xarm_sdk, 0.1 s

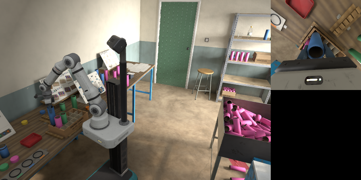R 227 -426 239, 0 0 -100, -54 -84 0, 53. Base. Camera 837 917 1057, -73 -53 -43, -59 81 1
arm.set_servo_cartesian([226.5, -425.9, 238.5, 179.7, 0.1, -32.9])
arm.set_gripper_position(410)
base.move(0.0, 0.0, 0.0)

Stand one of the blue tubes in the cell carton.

arm.set_servo_cartesian([226.5, -426.0, 227.1, 179.6, 0.0, -32.9])
arm.set_gripper_position(395)
